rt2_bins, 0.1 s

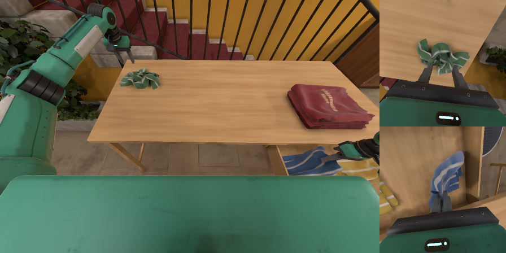R 309 -633 835, 0 27 -96, 1 96 27, 3. L 803 344 1024, 21 0 -98, 0 100 0, 50. Base. Head 0 57. Camera 124 -2 1416, 54 0 -84, 0 -100 0

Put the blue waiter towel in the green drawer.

0 128 118 125 127 128 128 249 128 128 128 128 128 128 138 128 128 128 128 128
